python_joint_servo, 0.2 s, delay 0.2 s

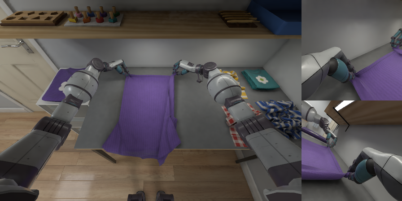R joints 55 29 -31 59 110 -48 -78, 880 -190 860, 33 49 -81, 47 66 59, 0, tips 21 48 154, 31 63 155, 7 63 153. L joints 54 26 -27 65 75 -48 -16, 881 188 848, 5 -50 -86, -92 30 -23, 0, tips 18 -49 153, 30 -61 155, 3 -62 155. Torso joints 524. Base. Head 0 54. Camera 155 0 1488, 58 0 -81, 0 -100 0
right.servo_j([0.967, 0.506, -0.548, 1.036, 1.927, -0.834, -1.358])
right.gripper.move(0.000)
right.move_thumb(0.021, 0.048, 0.154)
right.move_index(0.031, 0.063, 0.155)
right.move_middle(0.007, 0.063, 0.153)
left.servo_j([0.947, 0.460, -0.470, 1.130, 1.313, -0.843, -0.281])
left.gripper.move(0.000)
left.move_thumb(0.018, -0.049, 0.153)
left.move_index(0.030, -0.061, 0.155)
left.move_middle(0.003, -0.062, 0.155)
torso.move(0.524)
base.move(0.000, 0.000, 0.000)
head.move(0.000, 0.948)

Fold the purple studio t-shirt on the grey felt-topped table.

right.servo_j([1.044, 0.444, -0.584, 0.885, 1.893, -0.773, -1.369])
right.move_thumb(0.026, 0.087, 0.135)
right.move_index(0.028, 0.036, 0.142)
right.move_middle(0.007, 0.052, 0.148)
left.servo_j([1.036, 0.383, -0.471, 0.921, 1.337, -0.819, -0.418])
left.move_thumb(0.026, -0.089, 0.134)
left.move_index(0.028, -0.035, 0.141)
left.move_middle(0.007, -0.049, 0.148)
head.move(0.000, 0.947)
